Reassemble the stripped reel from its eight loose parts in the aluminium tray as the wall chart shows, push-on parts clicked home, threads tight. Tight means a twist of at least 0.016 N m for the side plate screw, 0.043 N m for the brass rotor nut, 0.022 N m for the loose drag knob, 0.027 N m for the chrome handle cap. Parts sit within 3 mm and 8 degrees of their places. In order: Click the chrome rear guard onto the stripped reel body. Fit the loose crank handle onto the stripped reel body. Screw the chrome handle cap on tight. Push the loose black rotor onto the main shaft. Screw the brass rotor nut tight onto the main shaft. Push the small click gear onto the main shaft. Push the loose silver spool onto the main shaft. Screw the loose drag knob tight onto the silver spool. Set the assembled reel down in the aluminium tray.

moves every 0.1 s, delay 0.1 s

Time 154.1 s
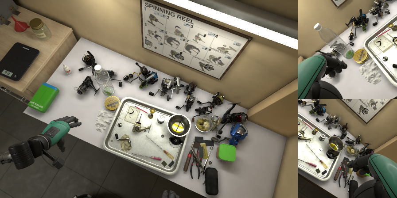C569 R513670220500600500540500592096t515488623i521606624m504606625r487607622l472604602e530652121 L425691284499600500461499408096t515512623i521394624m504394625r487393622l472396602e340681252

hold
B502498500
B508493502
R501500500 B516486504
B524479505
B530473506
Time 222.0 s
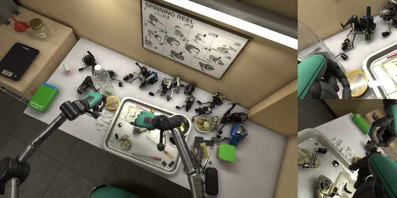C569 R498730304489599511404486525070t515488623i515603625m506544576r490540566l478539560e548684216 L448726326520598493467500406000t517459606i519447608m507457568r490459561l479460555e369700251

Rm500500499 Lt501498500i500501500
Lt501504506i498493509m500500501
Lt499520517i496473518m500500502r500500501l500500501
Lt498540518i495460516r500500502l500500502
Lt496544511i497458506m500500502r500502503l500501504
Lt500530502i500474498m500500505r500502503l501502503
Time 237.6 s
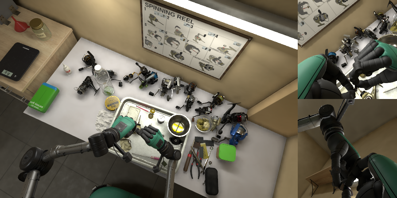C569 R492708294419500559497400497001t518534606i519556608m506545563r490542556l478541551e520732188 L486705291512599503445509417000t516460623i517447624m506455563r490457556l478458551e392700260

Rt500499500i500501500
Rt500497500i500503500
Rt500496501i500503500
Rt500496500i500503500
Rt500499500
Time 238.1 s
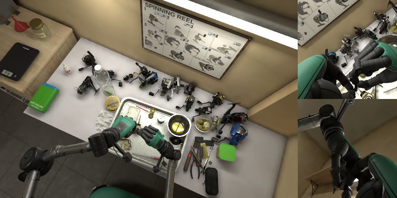C569 R492708294419500559497400497004t518532606i519558608m506544563r491542557l478540551e520732188 L486705291512599503445509417000t516460623i517447624m506455563r490457556l478458551e392700260

Ri499503500m500500505r500498503l501500502
Ri499503500m500500506r499499506l501499505
Rm500499507l501499504
R500500500501500501500m500500506r500500503
R499500501503500503500m500500505r500500502l500500503
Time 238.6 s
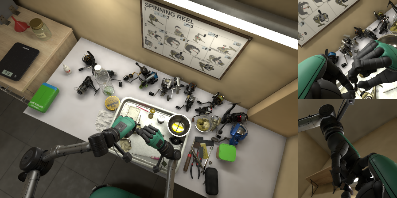C569 R492708294419500559497400497006t518531606i518562608m506543570r490540562l479539555e520732188 L486705291512599503444509417000t516460623i517447624m506455563r490457556l478458551e392700260

R499499501504500504500m500500502r500500502l500500504e496499504
R498499501504500505500m500501502r500500502
R499500501502500504500r500500502
Rr500500502
hold
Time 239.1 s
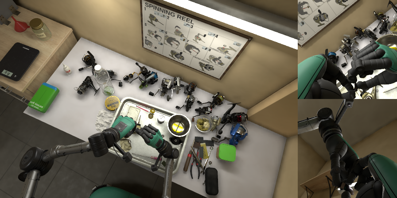C569 R491708294420492559504400492007t518531606i518563608m507544574r490540565l479539559e518732190 L486705291512599503445509417000t516460623i517447624m506455563r490457556l478458551e392700260

hold
Rt500504501i501495500
hold
Rt500504500i501495500
Ri500495500
Rt500498499i500499499
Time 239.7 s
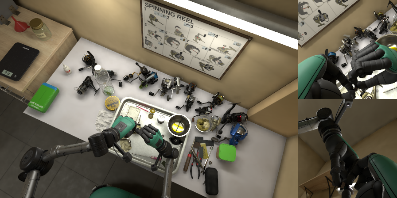C569 R491707294420492559504400492001t518535607i519558608m507544574r490540566l479539560e518732190 L486705291512599503444509417000t516460623i517447624m506455563r490457556l478458551e392700260

Rt500501498i500497498m500500498r500500499l500500499
Rt501503497i501497497m500500497r500500497l501500497
Rt501503498m500500497
Rt500503500i500497499m500500497r500500497
Rt500502500i500497499m500500497r500500497l500500498
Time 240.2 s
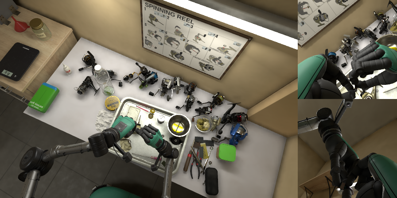C569 R491707294420492559504400492000t518535605i519556607m507544571r490540563l479539557e518732190 L486705291512599503445509417000t516460623i517447624m506455563r490457556l478458551e392700260

Rm500500497l500500498
Rt500503499m500500497r500500497l500500498
Rm500500497r500501498l500501498
hold
hold
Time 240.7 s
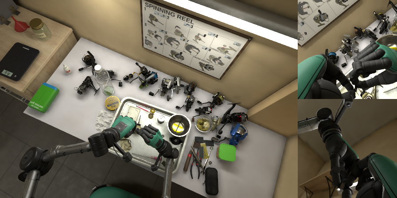C569 R491707294420492559504400492000t518535606i519556607m507544566r490541559l478541553e518732190 L486705291512599503445509417000t516460623i517447624m506455563r490457556l478458551e392700260

Rr499501499l500501499
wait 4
Lt501497499i501503499
Lt501500500i500501500
Lt500501500i500499500
Lt500502500i500498500
Li500498500
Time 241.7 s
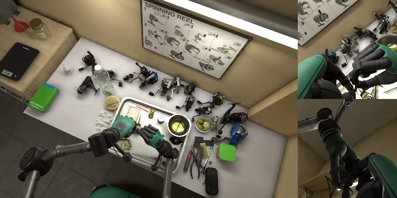C569 R491707294420492559504400492000t518535606i519555607m507544566r490542558l478541553e518732190 L486705291512599503444509417000t516461623i517446624m506455563r490457556l478458551e392700260

hold
hold
Lt500503501i499498501m500500503r500501502l500501501
Lt500504501i499496501m500501507r500502506l501502505
Li499496501m500501504r500501504l500502504
L499498500m500501506r500501503l501502506
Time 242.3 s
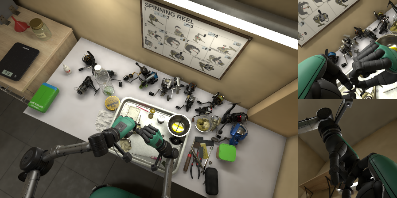C569 R491707294420492559504400492000t517535606i519555607m507544566r490542558l478541553e518732190 L486705291512599503444509417001t515465624i516442625m506456567r490459560l478460554e392700260

L497495502t500502500i500498500m500500505r500502504
L496493504m500500505l501500504
L494491505l500500502
L492490506r500500502
L490488508m500500501
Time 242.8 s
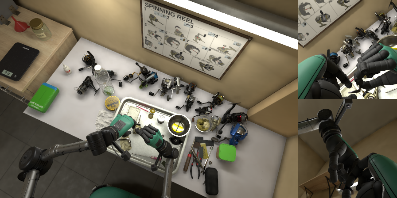C569 R491707294420492559504400492000t517535606i519555607m507544566r490542558l478541553e518732190 L484702293512599503444510417004t515467624i516439625m507456573r490461564l479461559e391698261

Rt500504498i500497500 L489487511r500499501
L487486512r500499501e492490503
L489488510
L494493505
hold
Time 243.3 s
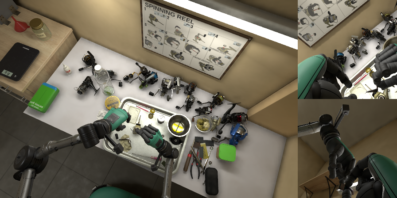C569 R491707294420492559504400492000t517535606i519555608m507544566r490542558l478541553e518732190 L478696298512599503445509417004t515467624i516439625m507456574r490460566l478461559e388695262

hold
hold
hold
R508497494
R516495488
R520494486
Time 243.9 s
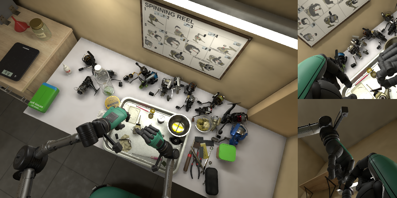C569 R494706292420492559504400492000t517535606i519555608m507544566r490542558l478541553e519733188 L478696298512599503445509417004t515467624i516439625m507456574r490460566l478461559e388695262

R518495487 L501501500500501500500t500504500i499496500
R513494489496500497500 L503508501499507501500t500510500i499490500
R509495491492501494500 L507517503499513502500t500515500i499485500
R506494493490501492500e522501481 L509522504498517503500t500517500i500483500
R504495494489501492500e523499482 L510524504498518503500t500518500i500483500
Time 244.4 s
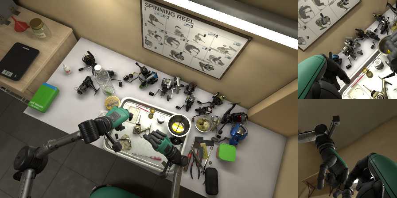C569 R500704287420503560497400501000t517535606i519555608m507544566r490542558l478541553e526734181 L481701299510600500433506426026t515481624i515425625m507456574r490460566l478461559e389696261

R503495494489501492500e523497484 L510523504498518503500t500518500i500483500
R502495494489502492500e523496485 L511523503499517503500t500518500i500482500
R503495494489502492500 L510522503499517503500t500515500i500484499
R503495495489502492500 L510523503498517503500t500511500
R503495495489502492500 L510523504498517503500
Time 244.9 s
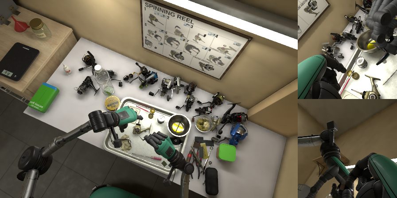C569 R502703284423526559483404520000t517535606i519555608m507544566r490542558l478541553e539732174 L486713300503600494413500450065t515507624i515399625m507456574r490460566l478461559e393698261

R503495495489501492500 L510523504498517503500
R503496495489501492500 L511523503499518503500
R503496495489501492500 L511522503499518503500
R502496495489502492500 L510523503498517503500
R502495495489501492500 L510523503498517503500
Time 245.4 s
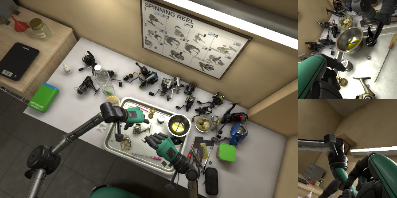C569 R504701282430547554471413539000t517535606i519555608m507544566r490542558l478541553e553724170 L490725302495599491403493479067t515509624i515398624m507456574r490460566l478461559e401699262

R502495495489501492500 L510523503498517503500
R502495495489501492500e528471499 L511523502499517503500
R502497497493501495500e519479499 L510523503499517503500
L510521502499517503500
L506514502499511502500
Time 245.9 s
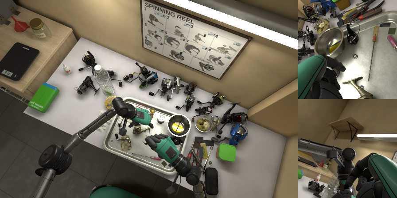C569 R505700280436561547464422551000t517535606i519555608m507544566r490542558l478541553e563713170 L495736304486599491401487509067t515509624i515398624m507456574r490460566l478461559e415696262

Rt502504498
R499500499
hold
L500499499
Lm500500501
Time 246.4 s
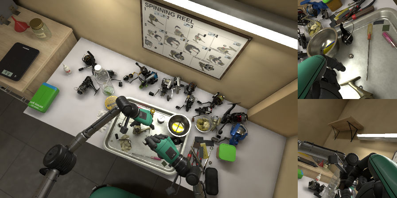C569 R504700280436561547464422551000t518535606i519555608m507544566r490542558l478541553e563714170 L496738304485598491402487513067t515509624i515398624m507456574r490460566l478461559e417696262

Lt500501500i503499500m499499511
Lt500502500i506497500m498486535
Lt500503499i507497500m499463546
Li506498500m501443537
R500499500 Lm502452516
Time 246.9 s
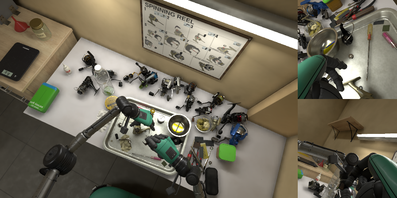C569 R505700280436561547464422551000t518535606i519555608m507544566r490542558l478541553e563714170 L496738304485598491402487513088t515512623i522394624m505422623r490460566l478461559e416696262

Lm501472502
Lm500490499
Lm500496500
hold
hold
Rt500504499i501496498 L498507500t500496501i500501500
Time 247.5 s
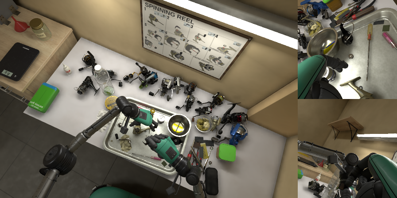C569 R505700280436561547464422551000t518535606i519555608m507544566r490542558l478541553e563713170 L496738304485598491402487513096t515512623i524394624m506393626r490460566l478461559e416696262

L496514500t500497501i500503501m500504500
L495518500
L495517500501500500500
L497516500
L498514500
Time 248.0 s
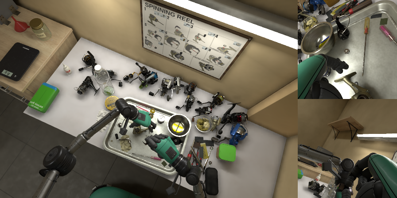C569 R505700280436561547464422551000t518535607i519555608m507544566r490542558l478541553e563713170 L494746304485599492402486512096t515509624i524397625m506397625r490460566l478461559e415699260

L500513500
L500512500
hold
hold
hold
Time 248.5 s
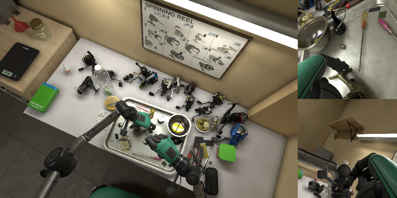C569 R505700280436561547464422551000t518535607i519555608m507544566r490542558l478541553e563713170 L494750304485599492402487512096t515509624i524397625m506397625r490460566l478461559e415701260

Lt500494500i500504500m500505500
hold
Lt500495500i500504500m500500499
L499500500t500495500i500504500m500498500
Lt500494500i500505500
Lt500498500i500499500m500501500
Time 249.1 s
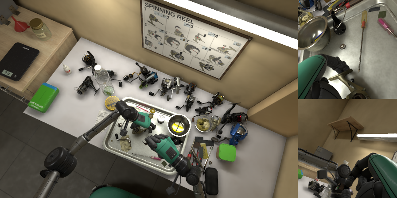C569 R505700280436561547464422551000t518535607i519555608m507544566r490542558l478541553e563713170 L494750304485599492402486512086t515502624i524403625m506399625r490460566l478461559e415701260

Lt500487501i499506501m500509500r500500499l500500499
Lt501473500i499513502m500516500r500500497l501500497
Lt502463498i499520502m500519500
Lr500500497l501499497
Lt502462496i499520500m500519499r500500497l501499497
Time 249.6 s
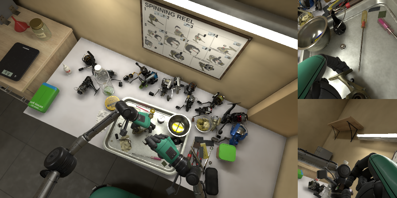C569 R505700280436561547464422551000t518535607i519555608m507544566r490542558l478541553e563713170 L494750304485599492402486512081t515499625i524404626m506402625r490460563l479461556e415701260

Lr500500497
Lr500500497l500500498
hold
Li499520501r500499497l500500498
hold
hold
